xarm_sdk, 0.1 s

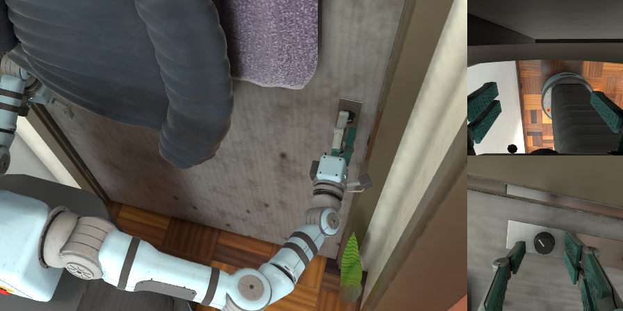R 484 -593 1138, 100 1 1, 1 -19 -98, 56. L 454 211 905, 0 0 -100, 0 -100 0, 120. Camera -174 -631 2341, 39 19 -90, 29 -95 -8
right.set_servo_cartesian([484.3, -593.4, 1138.1, -89.4, -10.8, -89.8])
right.set_gripper_position(399)
left.set_servo_cartesian([454.5, 211.5, 905.0, -180.0, 0.0, -0.1])
left.set_gripper_position(850)

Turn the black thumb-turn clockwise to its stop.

right.set_servo_cartesian([463.2, -594.3, 1134.1, -87.2, -10.7, -89.5])
left.set_servo_cartesian([454.2, 211.9, 905.1, -180.0, 0.0, 0.0])
